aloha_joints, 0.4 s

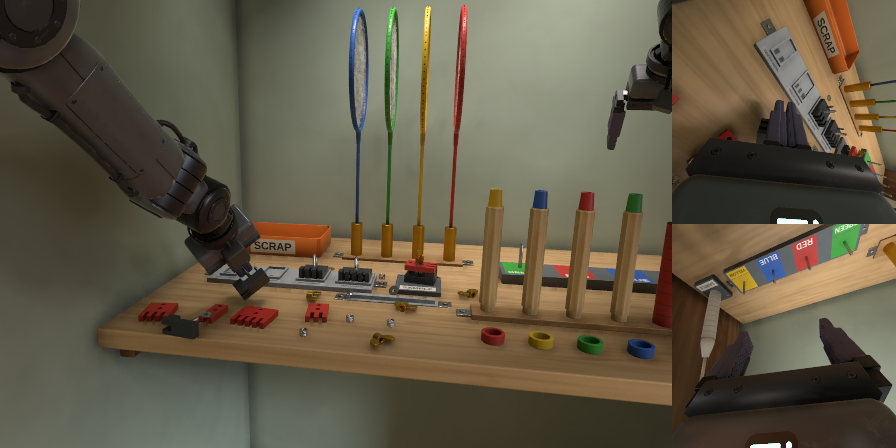R joints -2 19 0 123 -69 -79 88, 460 -256 268, 57 -8 -82, 16 99 2, 94. L joints -39 23 3 100 -3 -12 -109, 327 386 59, 75 2 -66, 49 -68 54, 4. Torso joints 534. Base. Camera -450 80 318, 96 18 -22, 19 -98 1
[-0.684, 0.403, 0.053, 1.748, -0.049, -0.217, -1.911, 0.04, -0.033, 0.328, -0.002, 2.149, -1.198, -1.373, 1.532, 1.00, 0.534, 0.000, 0.000, 0.000]

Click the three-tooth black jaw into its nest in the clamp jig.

[-0.634, 0.444, -0.097, 1.497, 0.252, 0.332, -2.464, 0.00, -0.032, 0.323, 0.002, 2.149, -1.202, -1.375, 1.531, 1.00, 0.534, 0.000, 0.000, 0.000]
